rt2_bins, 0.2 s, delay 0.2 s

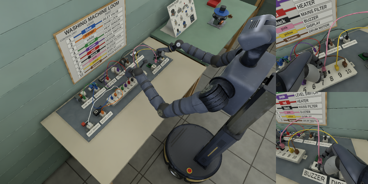R 648 -120 84, -3 63 -77, 100 4 0, 6, tips 15 32 124, 15 60 125, 6 45 62, -10 43 56, -22 42 51. L 666 132 85, 3 -36 -93, -100 -8 0, 5, tips 15 -33 124, 16 -61 126, 7 -45 63, -10 -43 56, -22 -42 51. Base. Camera 6 826 1194, 38 -44 -81, -73 -69 3

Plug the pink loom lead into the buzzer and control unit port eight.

0 128 128 128 128 128 128 255 128 128 128 128 128 128 128 128 128 128 128 128 128 128 128 128 128 128 128 128 128 255 128 128 128 128 128 128 128 128 128 128 128 128 128 128 128 128 128 128
